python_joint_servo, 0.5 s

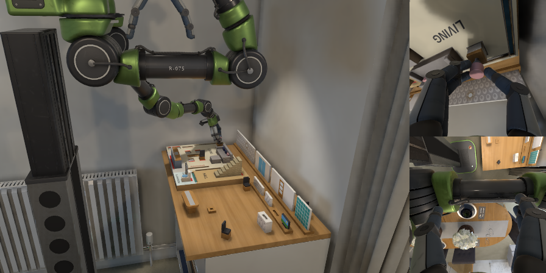R joints 5 80 131 3 109 -3, 243 -237 1590, 0 0 -100, 100 0 0, 126, tips 0 -75 146, 12 74 147, -12 74 147. L joints 38 33 51 1 -39 -152, 639 595 946, 31 -17 -94, 51 86 1, 21, tips 0 20 145, 12 -19 147, -12 -18 146. Torso joints 785. Base. Camera 169 -1037 1636, 21 90 -37, 97 -23 1
right.servo_j([0.079, 1.403, 2.289, 0.054, 1.895, -0.044])
right.gripper.move(0.126)
right.move_thumb(0.000, -0.075, 0.146)
right.move_index(0.012, 0.074, 0.147)
right.move_middle(-0.012, 0.074, 0.147)
left.servo_j([0.662, 0.569, 0.891, 0.022, -0.672, -2.646])
left.gripper.move(0.021)
left.move_thumb(0.000, 0.020, 0.145)
left.move_index(0.012, -0.019, 0.147)
left.move_middle(-0.012, -0.018, 0.146)
torso.move(0.785)
base.move(0.000, 0.000, 0.000)

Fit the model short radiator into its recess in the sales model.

right.servo_j([0.081, 1.403, 2.289, 0.055, 1.895, -0.045])
left.servo_j([0.600, 0.529, 1.102, -0.077, -0.876, -2.627])
left.gripper.move(0.038)
left.move_thumb(0.000, 0.028, 0.145)
left.move_index(0.012, -0.027, 0.147)
left.move_middle(-0.012, -0.027, 0.147)
